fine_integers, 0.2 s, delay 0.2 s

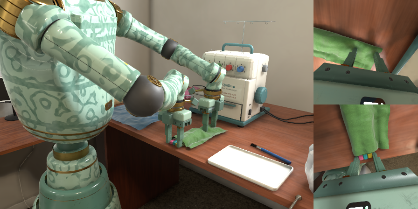R 367 53 17, 1 -1 -100, 83 -55 2, 39. L 489 215 20, -1 0 -100, 55 84 -1, 49. Base. Camera 459 -761 416, -18 93 -31, 98 19 0
36673,5269,1652,27512,14817,46,3910,48930,21474,1961,-8920,-29983,22,4935,0,0,0

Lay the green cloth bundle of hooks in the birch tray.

36669,5262,1664,27514,14817,73,3535,48933,21449,1877,-8932,-29985,15,4136,-1,-2,0
